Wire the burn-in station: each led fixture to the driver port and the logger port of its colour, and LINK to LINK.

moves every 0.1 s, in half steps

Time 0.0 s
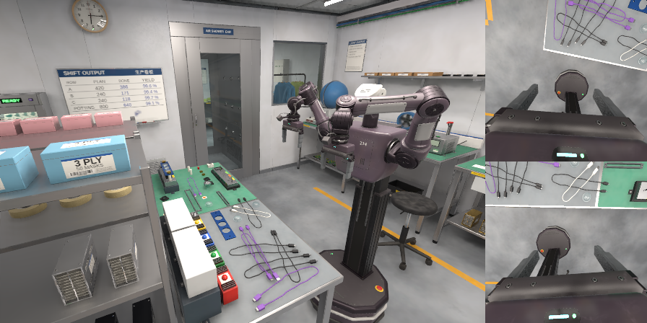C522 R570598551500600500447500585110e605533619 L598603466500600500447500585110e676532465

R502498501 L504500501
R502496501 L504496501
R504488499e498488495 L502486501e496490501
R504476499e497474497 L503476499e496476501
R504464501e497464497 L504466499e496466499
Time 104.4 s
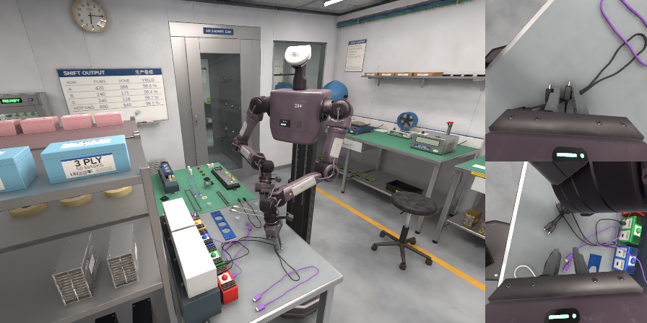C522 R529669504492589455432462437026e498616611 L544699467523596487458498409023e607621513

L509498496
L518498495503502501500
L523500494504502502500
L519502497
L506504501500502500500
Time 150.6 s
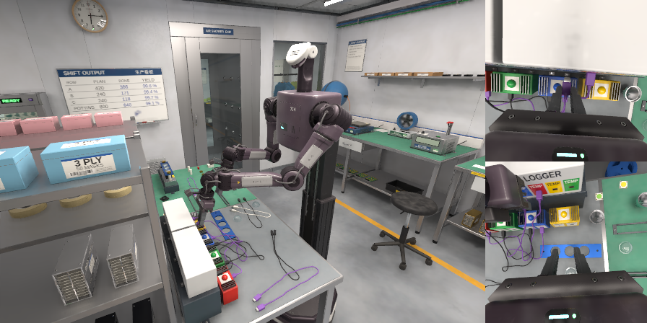C522 R470652515467591475454508589030e549625589 L452667473476596489457500590016e557612475

L496498496500498500500
L490500488
L487498489
L487498491
L483498489497500501500
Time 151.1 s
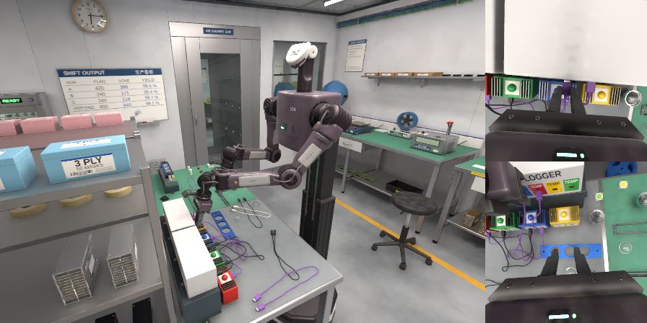C522 R470652515467591475454508589030e549625589 L449667470476596489456500590016e553609474

L481498488
L478498487498500504500
L476500486
L477500484499500506500
L477500484
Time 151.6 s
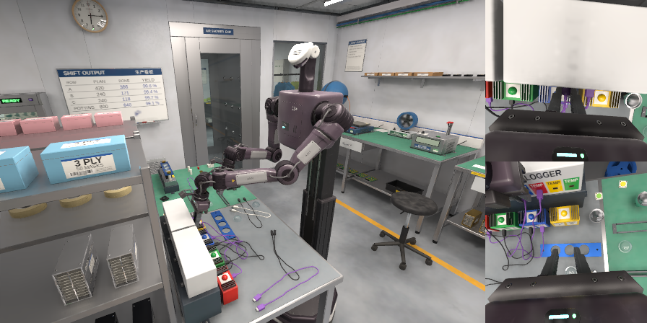C522 R471652515467591475454508589030e549625589 L448667470478597488456501590016e549605474

hold
hold
L486500488
L493500492499498506500
L500498496
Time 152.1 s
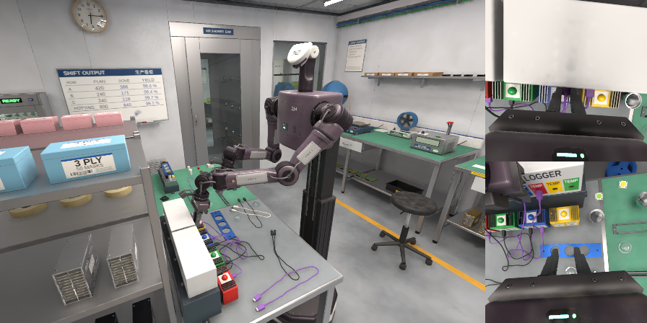C522 R470652515467591475454508589030e549625589 L448667470477597489456500590016e550606474

L506498501499500502500
L506498501
hold
hold
hold
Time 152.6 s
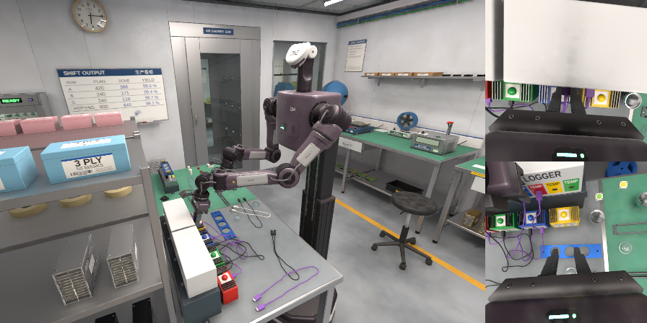C522 R469652515467591475454508589030e549625589 L448667470476596488456500590016e551608474

L506498501500500500514
hold
hold
hold
hold
hold
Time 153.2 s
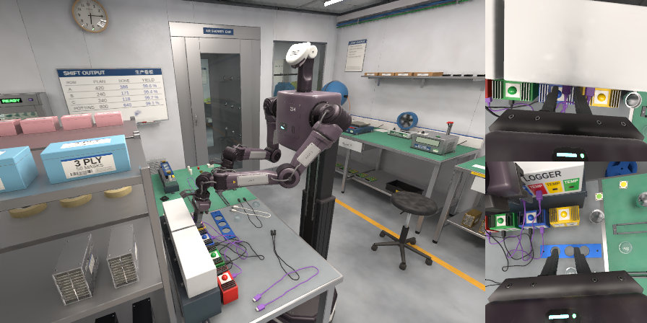C522 R470652515467591475454508589030e549625589 L448667470476596488456500590030e552608474

R501498498 L504498500
R491496491496502503500 L504486500
R481490484493506505500 L509472500
R463480471487510509500 L518452500499502502500
R446474456483514512500 L529438495497508501500
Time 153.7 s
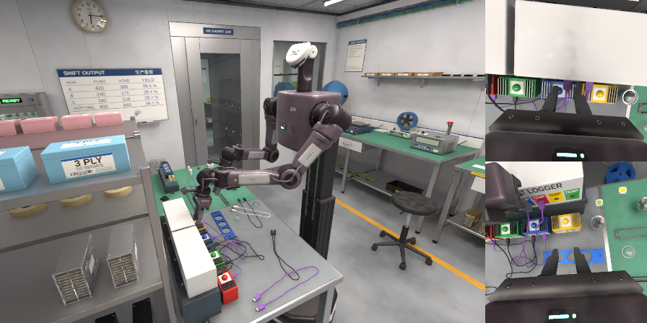C522 R464650511462588472458511590030e545625590 L450661470476596488457500590030e554610474

R440470450480516513500 L543446472494518504500
R442470451479514514500 L551460451490526506500
R458476464483510512500 L556470441488530507500
R477484480490506506500 L557474439487532509500
R492492489 L556476441485532508500
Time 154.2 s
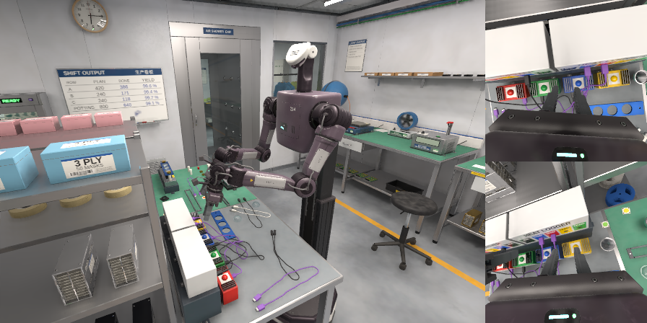C522 R451644500451579464467521592030e533623589 L463650458467593486480507598030e570618470

R501496498497502501500 L555478443485532508500
R502498501 L551480447486530506500
L544482452486526506500
L531486464489518504500
L520492478493510501500
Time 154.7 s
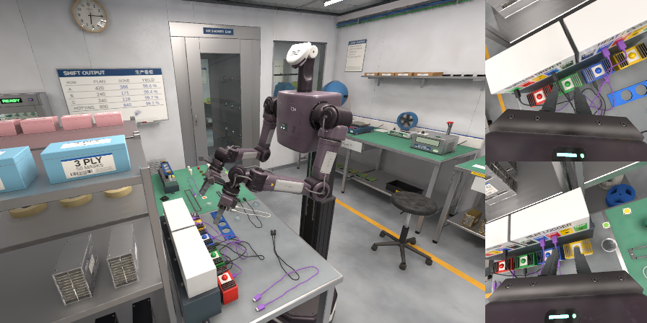C522 R451644499450579463467522592030e532623589 L476645444457589484505520598030e582622471

L509494491
L505498498
L503498504500500500500
hold
hold
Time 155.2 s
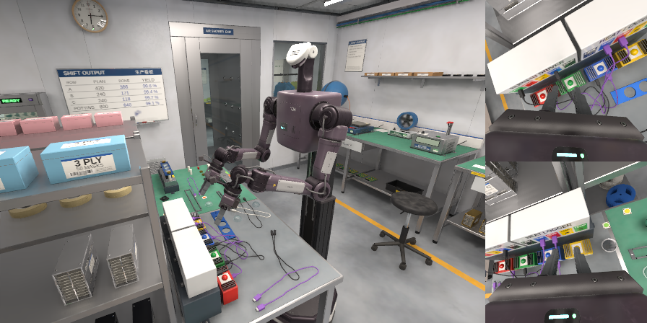C522 R450644499450579463467522592030e532623589 L477644442457589484506521598030e583622471

hold
hold
L501500503
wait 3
B501500503
B503500512
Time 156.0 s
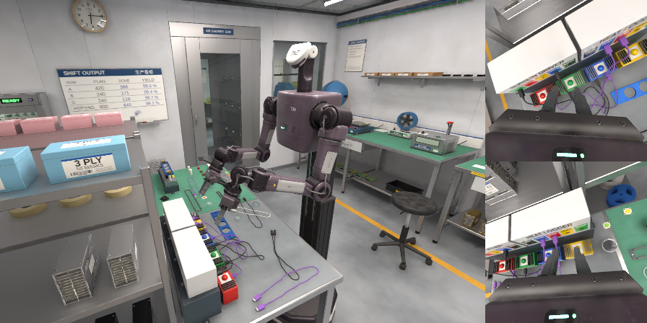C522 R451643499450578463467522592030e532623588 L477644442457589483506521598030e583622470

B505500524
B508500536
B511501547
B513501557
B515501565
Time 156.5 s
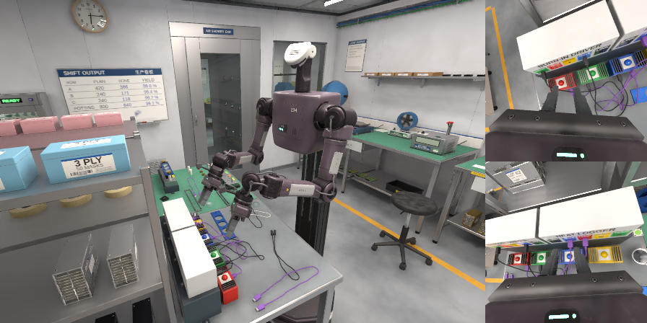C522 R455644472458579455451522584030e521623576 L491644421461589476489521597030e589622468

L503498500 B516502570
B516502573
B516502573
B516501572
B515501568
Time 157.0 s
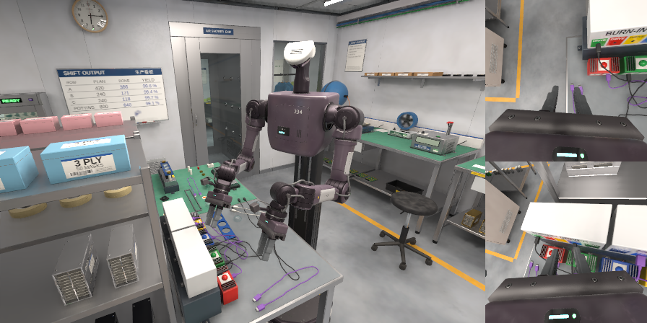C522 R472644432472579445430522568030e507623551 L521644392469589466462521590030e602622465

B514501562
B513501555
B511501546
B508501535
B505501522
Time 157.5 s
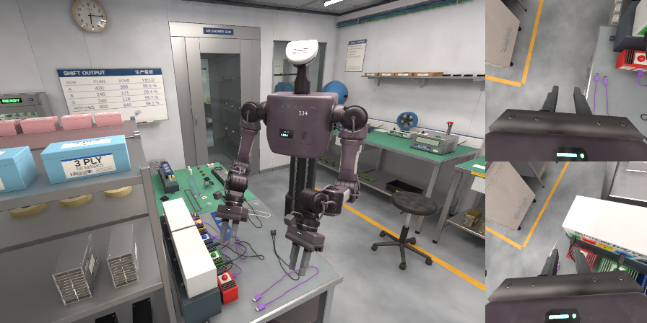C522 R489644409482579441419522554030e501623530 L544645379475589461446521582030e611622466

B502500510
hold
hold
hold
hold
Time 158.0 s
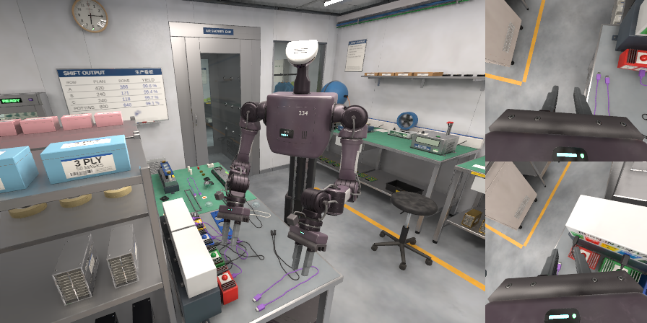C522 R490644408483579441418522553030e500623529 L545644379476589461446521581030e612622466

hold
hold
hold
hold
hold
